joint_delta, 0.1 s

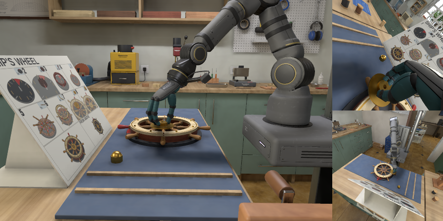R joints 48 21 62 124 -24 12 -2, 467 119 88, 0 0 -100, 86 51 0, 22, tips 13 24 105, 18 58 105, 3 58 105. Torso joints 578. Base. Camera 450 808 268, 1 -98 -21, -100 -2 1

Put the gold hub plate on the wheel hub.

R733573622514503538359485t500513496i500494499m501495498 B500500500
